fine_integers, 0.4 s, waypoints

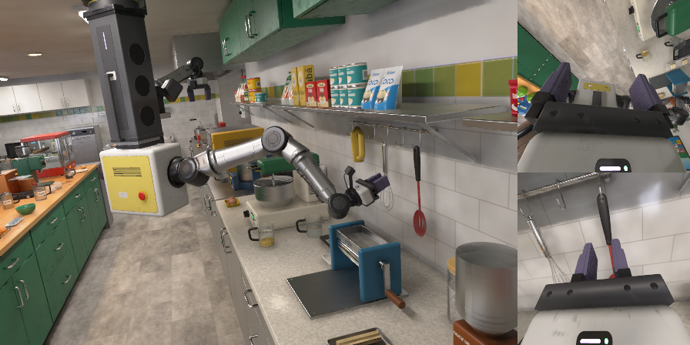R 126 -950 1243, 59 -71 37, -76 -65 -2, 26. L 507 28 1572, 0 0 -100, 0 -100 0, 94. Base. Camera -1156 -1186 1588, 86 47 -21, 46 -88 -11
12646,-95049,124318,13116,-6315,19604,2592,50670,2759,157220,31409,15,4,9400,0,0,0

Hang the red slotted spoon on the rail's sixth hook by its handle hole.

done
